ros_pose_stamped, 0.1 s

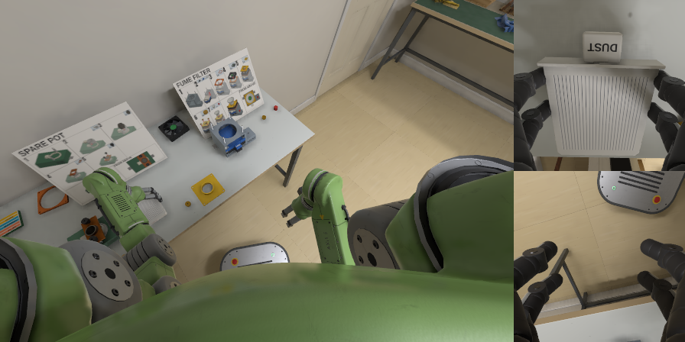R 232 -189 179, 0 0 -100, -26 97 0, 79, tips 18 -48 147, 18 47 146, -18 48 147, -18 -48 147. L 402 419 57, 1 0 -100, 50 -87 0, 96, tips 18 57 148, 18 -55 147, -18 -55 147, -18 57 147. Base. Camera 93 -10 850, 44 -7 -89, -17 -99 0
right_pose: {position: {x: 0.2322, y: -0.1894, z: 0.1792}, orientation: {x: -0.130, y: 0.992, z: 0.000, w: 0.002}}
right_gripper: {position: 0.0792}
right_thumb: {thumb_x: 0.0184, thumb_y: -0.0478, thumb_z: 0.1469}
right_index: {index_x: 0.0184, index_y: 0.0474, index_z: 0.1464}
right_middle: {middle_x: -0.0184, middle_y: 0.0484, middle_z: 0.1470}
right_ring: {ring_x: -0.0184, ring_y: -0.0481, ring_z: 0.1467}
left_pose: {position: {x: 0.4022, y: 0.4189, z: 0.0567}, orientation: {x: 0.966, y: 0.257, z: 0.004, w: 0.001}}
left_gripper: {position: 0.0955}
left_thumb: {thumb_x: 0.0184, thumb_y: 0.0569, thumb_z: 0.1476}
left_index: {index_x: 0.0184, index_y: -0.0546, index_z: 0.1471}
left_middle: {middle_x: -0.0184, middle_y: -0.0547, middle_z: 0.1470}
left_ring: {ring_x: -0.0184, ring_y: 0.0567, ring_z: 0.1467}
base: {forward: 0.0000, left: 0.0000, turn_left: 0.000}

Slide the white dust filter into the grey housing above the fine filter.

right_pose: {position: {x: 0.2322, y: -0.1894, z: 0.1792}, orientation: {x: -0.130, y: 0.992, z: 0.001, w: 0.003}}
right_gripper: {position: 0.0796}
right_thumb: {thumb_x: 0.0184, thumb_y: -0.0477, thumb_z: 0.1469}
right_index: {index_x: 0.0184, index_y: 0.0478, index_z: 0.1463}
right_middle: {middle_x: -0.0184, middle_y: 0.0483, middle_z: 0.1471}
right_ring: {ring_x: -0.0184, ring_y: -0.0477, ring_z: 0.1467}
left_pose: {position: {x: 0.4017, y: 0.4184, z: 0.0651}, orientation: {x: 0.966, y: 0.257, z: 0.002, w: 0.002}}
left_gripper: {position: 0.0805}
left_thumb: {thumb_x: 0.0184, thumb_y: 0.0223, thumb_z: 0.1451}
left_index: {index_x: 0.0184, index_y: -0.0013, index_z: 0.1360}
left_middle: {middle_x: -0.0184, middle_y: -0.0009, middle_z: 0.1360}
left_ring: {ring_x: -0.0184, ring_y: 0.0000, ring_z: 0.1352}
